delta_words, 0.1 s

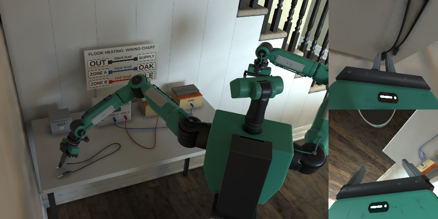R 526 833 1475, 0 100 0, -96 0 28, 110. L -442 1186 1214, -39 87 -32, 62 -1 -78, 14. Base. Camera 1226, 3 56 83, 100 -6 0

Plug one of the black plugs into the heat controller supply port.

R right 0 L right 6 up 45 away 13 cw 11 close 13 B500500500
